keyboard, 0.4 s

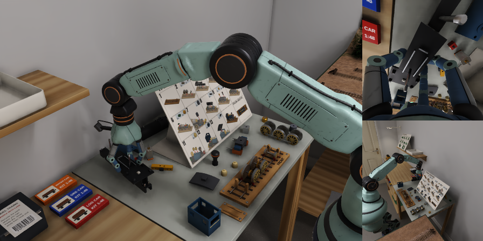R -182 673 863, 1 100 0, 73 0 68, 35, tips 0 -44 147, 11 11 147, -13 11 148. Base. Camera 744, -2 52 85, 100 3 0

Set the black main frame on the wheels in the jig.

> d54 r33 s48 e15 x15
